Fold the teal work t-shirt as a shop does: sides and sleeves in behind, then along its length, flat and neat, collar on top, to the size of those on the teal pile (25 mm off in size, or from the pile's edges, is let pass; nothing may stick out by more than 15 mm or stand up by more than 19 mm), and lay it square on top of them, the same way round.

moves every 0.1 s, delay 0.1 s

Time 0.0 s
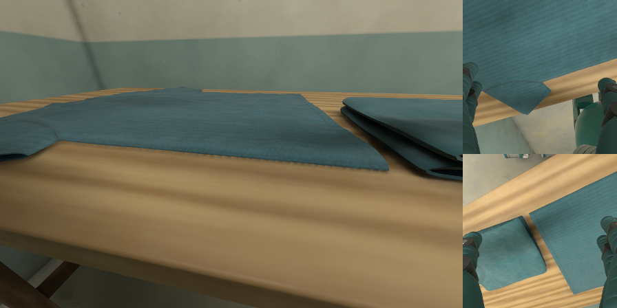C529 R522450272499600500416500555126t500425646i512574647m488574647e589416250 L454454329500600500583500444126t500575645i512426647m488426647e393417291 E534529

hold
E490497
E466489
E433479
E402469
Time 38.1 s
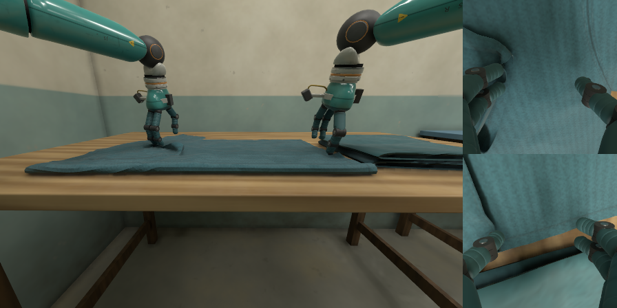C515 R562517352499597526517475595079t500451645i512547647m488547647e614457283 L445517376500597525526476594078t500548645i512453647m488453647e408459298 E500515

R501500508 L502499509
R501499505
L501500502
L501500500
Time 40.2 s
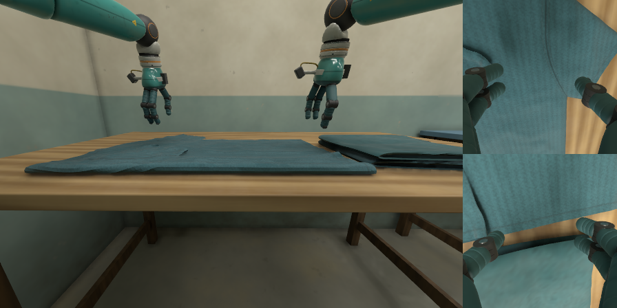C515 R560501362500598520510480598079t500451645i512547647m488547647e604452290 L437500387500597526512474596078t500548645i512453647m488453647e417453301 E500515

R495474502496496499500 L489474493500495498500
R494475502496496499500 L490475493500496498500
R494476501496497499500 L492477493500496499500
R495478500497497500500 L494480494500496500500
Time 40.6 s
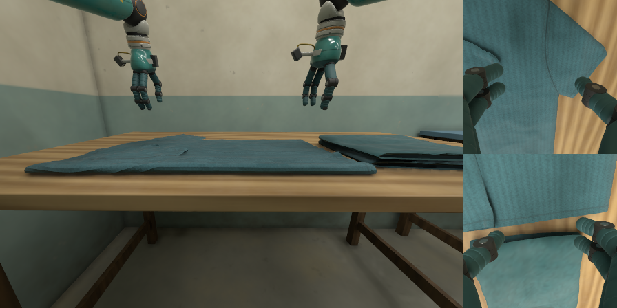C515 R558490362500599514504486599079t500451645i512547647m488547647e598448293 L433488384500597526504474597078t500548645i512453647m488453647e414447298 E500515

R496480500497497500500 L496482495500497500500
R497483500497497499500 L497485496500498499500
R497490500 L498491497
L499498499
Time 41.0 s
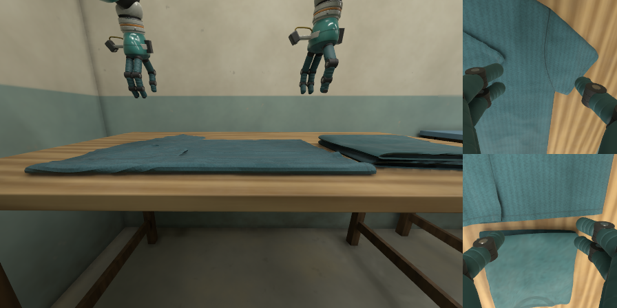C515 R556481362500600509500491600079t500451645i512547647m488547647e592444295 L431480382500597526500474597078t500548645i512453647m488453647e412443297 E500515

hold
hold
hold
L499500499 B501500500
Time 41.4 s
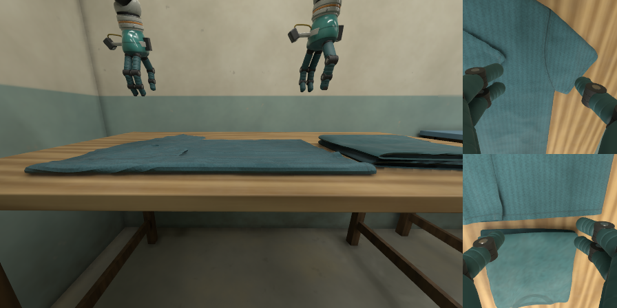C515 R555480362500600509499491600079t500451645i512547647m488547647e592444295 L430480381500597526499474597078t500548645i512453647m488453647e412443297 E500515

R499500498 L498500498 B502500499
R498500498 L497501497500499500500 B503499498
R497500497 L497501495 B504499498
R496500496500499500500 L497500493 B505499498
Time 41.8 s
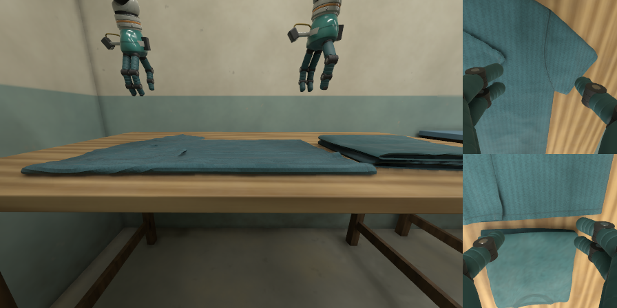C515 R555480361500600509499491600079t500451645i512547647m488547647e592444295 L430480380500597526499474597078t500548645i512453647m488453647e411443296 E500515

R495500495 L495500492 B506499497
R494500494 L494501491499499500500 B507498496
R494500493 L493501490 B509498496
R494500492500499501500e504497497 L493500488500499500500 B510498495
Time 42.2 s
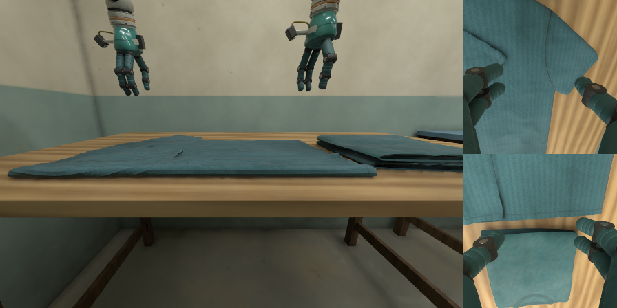C515 R552480359501600509498491600079t500451645i512547647m488547647e593444294 L427480376499597526498474597078t500548645i512453647m488453647e406443293 E500515

R493500492e504497497 L491500487 B510498495
R491500491500498500500e502497498 L491500486500499500500 B511498494
R491500490e502500499 L491500484 B512498494
R491500490500499500500e502500499 L491501484499499499500 B513497494
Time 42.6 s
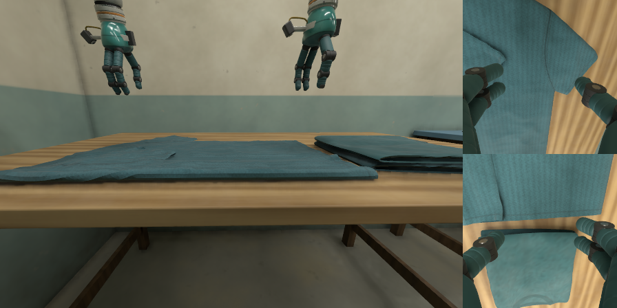C515 R549480355500600509496491599079t500451645i512547647m488547647e594442293 L424479370499596526496474596078t500548645i512453647m488453647e398443288 E500515

R490500489499499500500e502499498 L489501483499498499500 B513497493
R490500488499498500500 L489501482 B514497493
R490500487 L489500481500499500500 B515497493
R489501487500499500500 L489501481 B515497493
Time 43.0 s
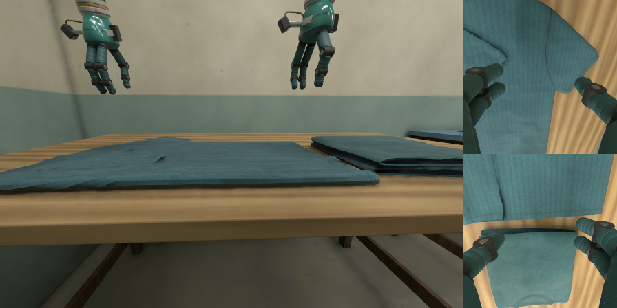C515 R545480350500600509494491599079t500451645i512547647m488547647e595442293 L419480363499597526494474596078t500548645i512453647m488453647e390443282 E500515

R489501487500499500500 L489500480500498500500 B515497492
R489500486500498500500 L488500478 B516497492
R489499485500498500500 L488500478499499500500 B516496492
R488500486500498500500 L488501479499498500500 B517496491
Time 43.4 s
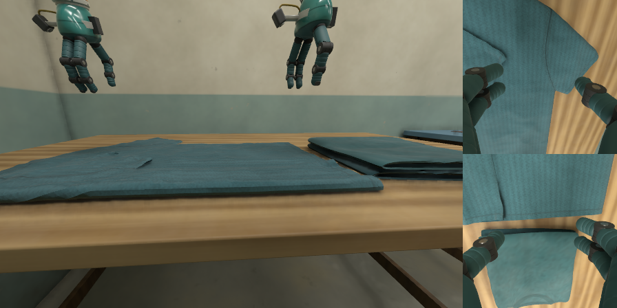C515 R540480344500600509492491599079t500451645i512547647m488547647e595442292 L414480353498596526492473596078t500548645i512453647m488453647e382443274 E500515

R489500485 L489500479 B517497491
R489500486499498501500 L488500479500499499500 B516497492
R488499485 L487500478500498499500 B516496492
R489500485500499500500 L489500477 B516496492
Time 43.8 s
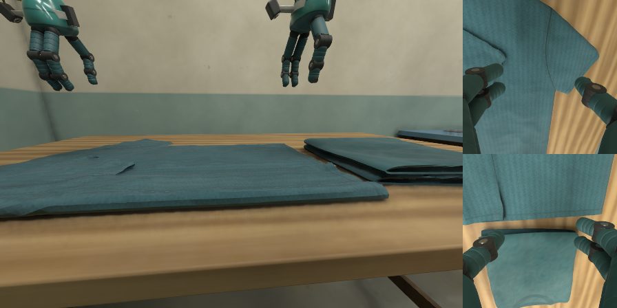C515 R535480337499600509489491599079t500451645i512547647m488547647e596441292 L408480344497596526490474596078t500548645i512453647m488453647e376443266 E500515

R490500486500498500500 L491500479499499500500 B516497492
R490500486 L490500480499498500500 B516497492
R489500486500499500500 L489500480 B516497492
R490500486500498500500 L490500480500499500500 B515497493
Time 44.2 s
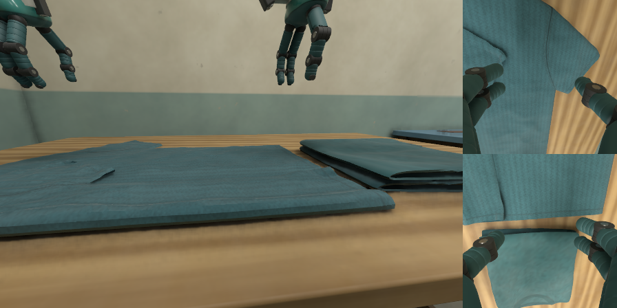C515 R530480331499600509488491599079t500451645i512547647m488547647e595441292 L404480334497597526487474596078t500548645i512453647m488453647e371443257 E500515

R491500487 L491500480500499500500 B514497493
R492500488500499500500 L491500481499498500500 B513497493
R492500488500499500500e498495499 L492500482 B513497493
R492500488500499500500 L493500483500499499500 B513497494
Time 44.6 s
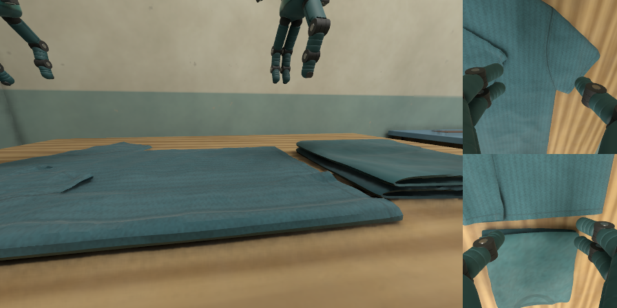C515 R526480325499600509485491598079t500451645i512547647m488547647e594440292 L400480326496597525485474595078t500548645i512453647m488453647e367443248 E500515

R493500490500499500500 L493500485 B512498494
R493499490 L493500486500499500500 B511498495
R494499490499499500500 L494500486 B509498495
R495500492 L495500488500499500500 B508498496
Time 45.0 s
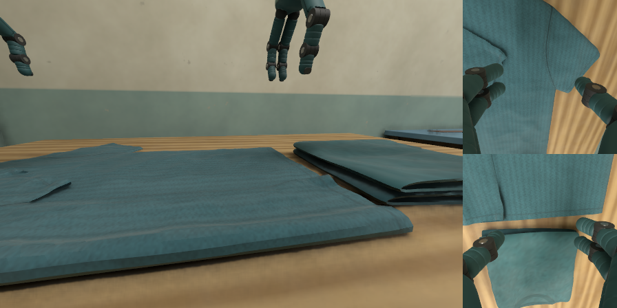C515 R523480320499600509484491598079t500451645i512547647m488547647e593439292 L397479319496597526484474595078t500548645i512453647m488453647e365443241 E500515

R496500493500499500500 L495499489 B508498496
R496500494 L496500491 B507499496
R496500495500499500500 L497500493499499500500 B506499497
R497500496 L497500494 B504499498
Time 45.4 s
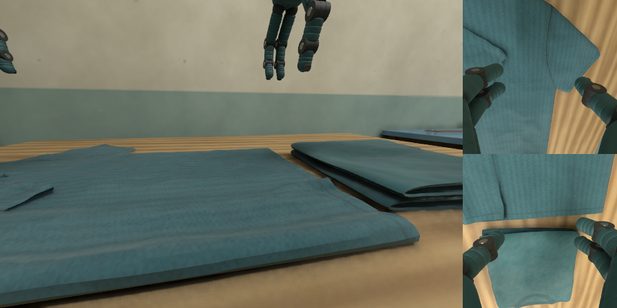C515 R522480317499600509483491598079t500451645i512547647m488547647e593438293 L395479315495597526483474595078t500548645i512453647m488453647e364443236 E500515

R498500497 L498500495 B503499499
R499500497 L499500497 B502500499
hold
L500500499
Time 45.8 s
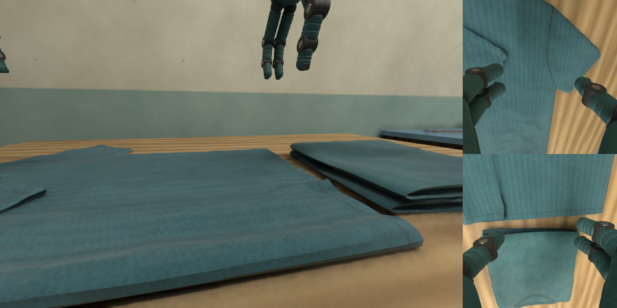C515 R521480316499600509482491598079t500451645i512547647m488547647e592438293 L394479313495597525482474595078t500548645i512453647m488453647e364443235 E500515

L500500499
hold
hold
R499503510499500500500t500503500i500498500m500499500 L499503512499500500500t500497500i500501500m500501500
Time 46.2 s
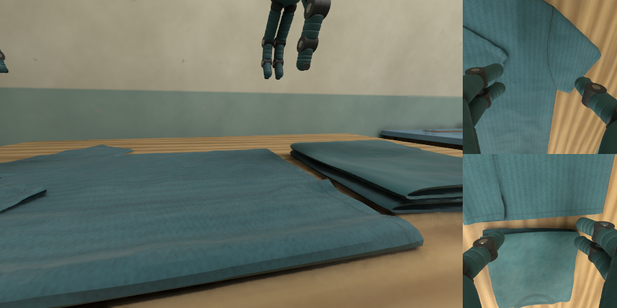C515 R521480316499600509482491598079t500451645i512547647m488547647e592438293 L394479313495597525482474595078t500548645i512453647m488453647e364443235 E500515

R499506520498499500500t500511500i500490500m500490500 L499506524497500500500t500489500i500510500m500510500
R499510526t500513500i500488500m500488500 L499510533496500500500t500488500i500512500m500512500
R499511528499500500500t500511500i500488500m500488500 L498511536496500500500t500489500i500512500m500512500
R498512529498500500500t500511500i500488500m500488500 L498512537496500499500t500489500i500512500m500512500
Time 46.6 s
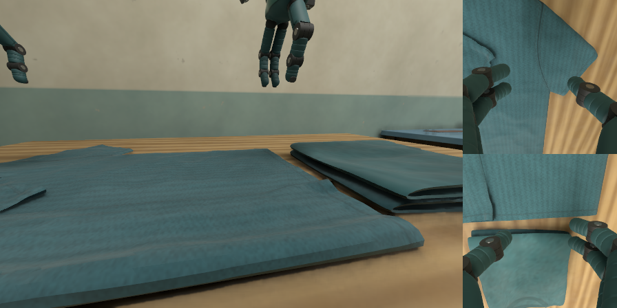C515 R520483324499600506481494598059t500462645i512538647m488538647e590440295 L394482324496598521482479596060t500538645i512461647m488462647e366443244 E500515

R498513531t500503500i500497500m500497500 L498513538496500499500t500497500i500503500m500503500
R499515531499500500500t500512497i500491498m500491498 L498515539496500500500t500488497i500509498m500509498
R499517531499500499500t500502500i500498500m500498500 L498516539496500500500t500498500i500502500m500502500
R498517529499500499500t500511498i500491499m500491498 L498517537496500500500t500489497i500509498m500509498e521506537
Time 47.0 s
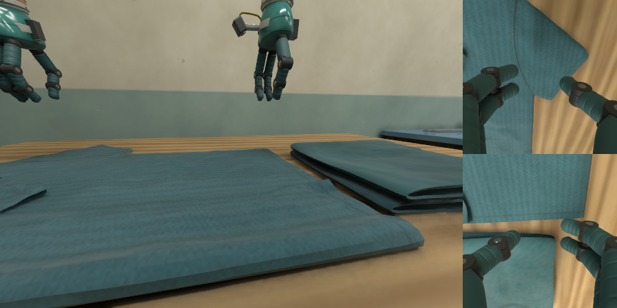C515 R520489338499600503482496598040t500472644i512529646m488529646e584445299 L393489340498599514482486597040t500528644i512470646m488471646e371447261 E500515

R498518527499500500500t500498502i500500501m500499501 L498518534496499500500t500502502i500501501m500501501e522506533
R499519524499500500500t500498501 L498518530497499500500t500494499i500505499m500505499e522506531
R499520521499500500500 L498520527497500500500t500505502i500498501m500498501e522510529
R499520517499500500500i500501500m500501500 L498519522497500500500e521510525
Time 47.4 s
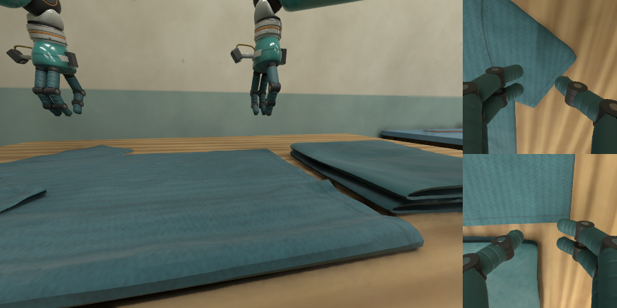C515 R519497349500600501481499598038t500472645i512527647m488527647e577449302 L392497355499600507481493598032t500524644i512475646m488475646e381450277 E500515

R499520514 L499520518497500500500
R500519511 L499518514498500500500t500502500
R499518509500500500500 L499517511499500500500
R500517506 L499517508499500500500
